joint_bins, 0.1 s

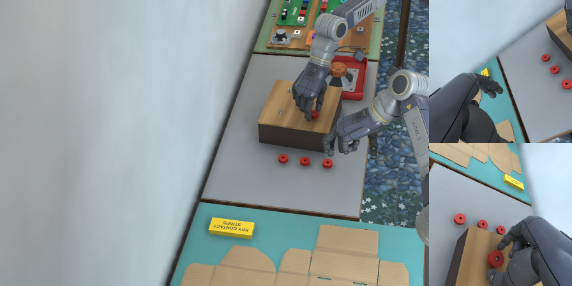R joints 40 86 -93 92 94 -51 -13, 507 -60 99, 0 0 -100, 46 89 0, 20, tips 15 22 124, 15 71 126, 7 43 74, -10 41 64, -22 40 58. L joints 58 81 -67 130 63 -98 62, 401 184 191, 0 0 -100, -100 0 0, 84, tips 15 3 125, 24 -96 125, 7 -96 125, -10 -40 66, -21 -39 59. Torso joints 518. Base. Camera 424 1342 1288, 19 -71 -67, -98 -17 -10

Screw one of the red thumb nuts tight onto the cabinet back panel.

120 119 142 110 141 102 82 53 128 128 128 128 128 128 128 128 128 128 128 128 129 128 129 128 128 128 128 128 128 128 223 128 128 128 128 128 128 128 128 128 128 128 128 128 128 128 128 128 128 128
